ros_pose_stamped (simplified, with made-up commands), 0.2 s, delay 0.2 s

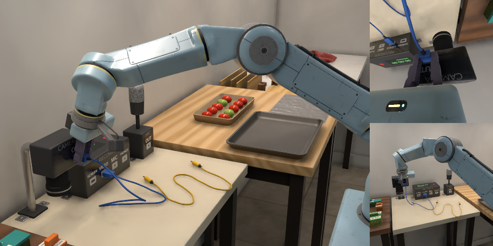R 700 319 149, 32 0 -95, 1 100 0, 20. Base. Camera 103 1030 554, 41 -85 -34, -90 -43 -1
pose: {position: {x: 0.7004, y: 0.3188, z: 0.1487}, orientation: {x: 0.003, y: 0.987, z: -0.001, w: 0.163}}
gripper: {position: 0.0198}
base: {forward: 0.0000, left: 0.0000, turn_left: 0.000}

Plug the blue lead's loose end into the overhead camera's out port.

pose: {position: {x: 0.7064, y: 0.3195, z: 0.1486}, orientation: {x: -0.003, y: 0.985, z: 0.001, w: 0.173}}
gripper: {position: 0.0000}
